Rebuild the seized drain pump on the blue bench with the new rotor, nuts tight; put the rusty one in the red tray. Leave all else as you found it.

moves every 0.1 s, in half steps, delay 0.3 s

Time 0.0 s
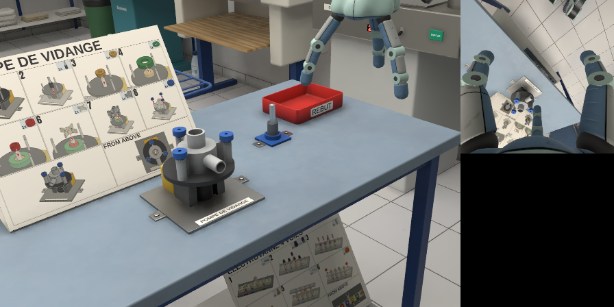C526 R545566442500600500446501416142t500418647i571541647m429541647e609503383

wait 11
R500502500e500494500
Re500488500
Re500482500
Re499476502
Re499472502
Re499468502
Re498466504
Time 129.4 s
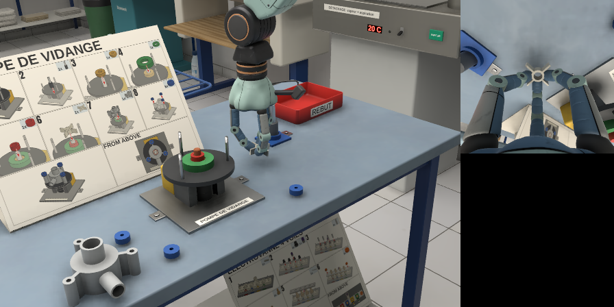C526 R506622498500600499440500420011t500483646i516510646m495503645e556501458

Ri491492495
hold
hold
Rt500504498i495496497m503498498
Rt500501500i499500500m500500501
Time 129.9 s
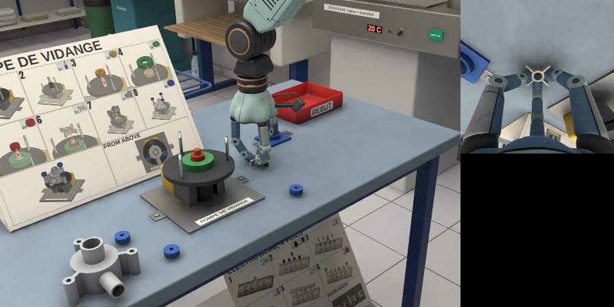C526 R506627498500600500440500420011t500483646i516510646m495503645e555503459

Rt500498500i502501500m498501500
Rt500496500i503502500m496502500
Rt500490500i509505500m485508500
Rt500489500i509505500m483510500
Rt500495500i505502500
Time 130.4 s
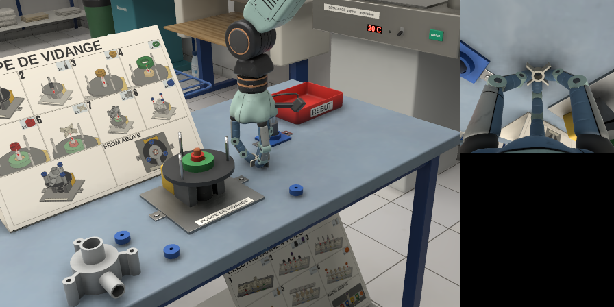C526 R506627498500600500440500420015t500481646i518511646m494503646e555503459

Ri500499500m493504500
Rm497502501
hold
hold
hold
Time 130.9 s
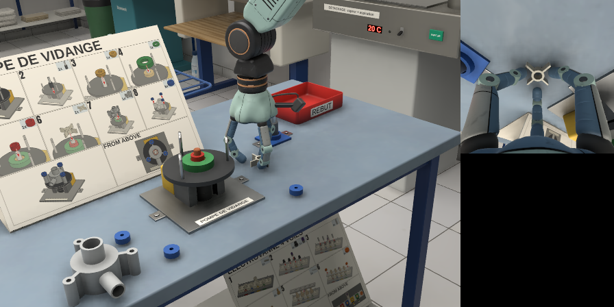C526 R506627498500600500440500420039t500473646i525514646m478513646e555503459

R500482500t500501500i498499500m502499500
R500462500t500504499i494497498m506496498
R501446498500498500500t500508497i490494496m511494495
R500436496500494500500t500508497i490494496m511494495
R492418489500490500500t500497502i504502502m495503502
R482404479500488500500t500494503
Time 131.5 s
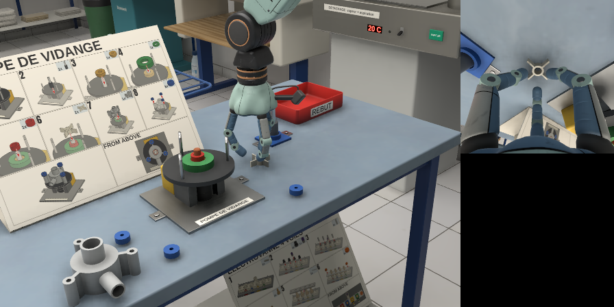C526 R506622498500600500440500420032t500475646i521512645m480511646e556501458

R462406455501488498500
R445420433501488498500
R431452416498486499500
R424480408498486499500
R425500411500488500500
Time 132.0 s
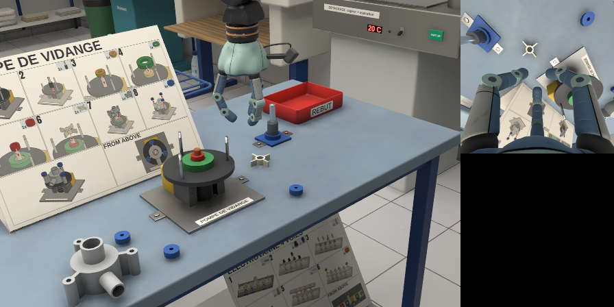C526 R500599491500600501448501415035t500474647i522513646m478513646e561491450

R434510420499488502500
R454522442499488502500
R471532464499490502500
R486536484
R496536495
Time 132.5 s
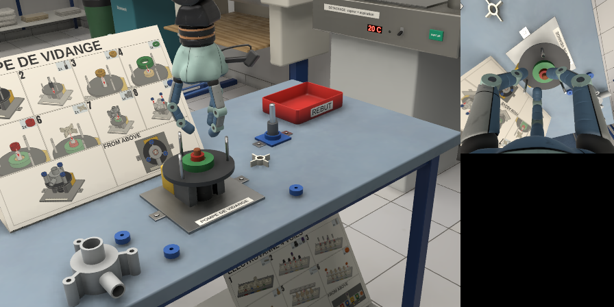C526 R481596468500600501459501409036t500474647i523513646m477513647e554492440

R500534500500500500500
R502528501
R499516502
hold
hold
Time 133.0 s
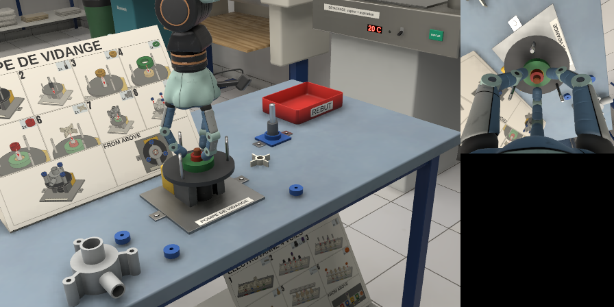C526 R479605465500600501462501408036t500474647i523513646m477513647e549496439

Rt500505500i496498500m504498500
hold
Rt500501500
Ri496498500m504497500
hold
Ri496498500m504498500
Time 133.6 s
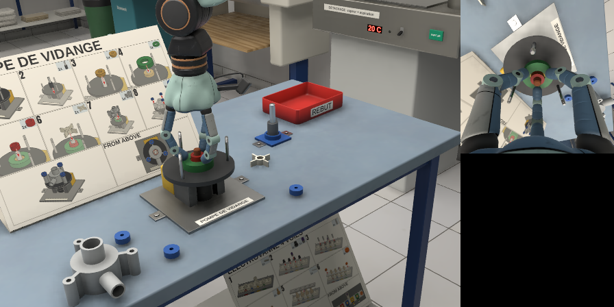C526 R479606466500600501462501408031t500476647i521512646m480512646e548497440

Ri496498500m504498500
Rm504498500
Rt500503499i499499499m502499499
R502504501t500506498i495497497m506497497
Rt500509497i491495495m509495495
